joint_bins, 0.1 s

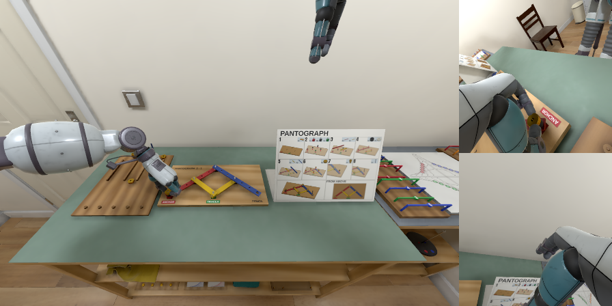R joints 138 29 -74 101 77 -105 74, 689 -14 528, 0 0 -100, 99 -11 0, 119, tips 21 -14 152, 30 130 154, 6 130 155. L joints 110 87 -102 115 119 -60 -79, 488 399 38, 2 0 -100, 4 100 0, 8, tips 25 -38 132, 27 -78 134, 9 -54 85. Torso joints 452. Base. Camera 210 30 570, 72 27 -63, 35 -94 0

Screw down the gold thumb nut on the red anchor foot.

128 128 128 128 128 128 128 255 128 128 128 128 128 128 128 128 128 141 118 114 124 128 109 101 0 128 128 128 128 128 128 128 128 128 128 128 128 128
